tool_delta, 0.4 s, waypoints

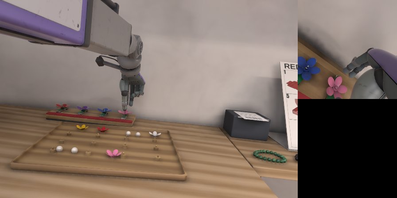R -63 156 803, 1 100 6, 11 -6 99, 50, tips 15 15 121, 24 80 123, 6 80 123, -8 31 78, -18 32 70. Base. Camera 225, 1 16 99, 100 -9 0

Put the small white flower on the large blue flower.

R492492490501499504501t500500500i500500500m500500500r500500500l500500500 B500500500
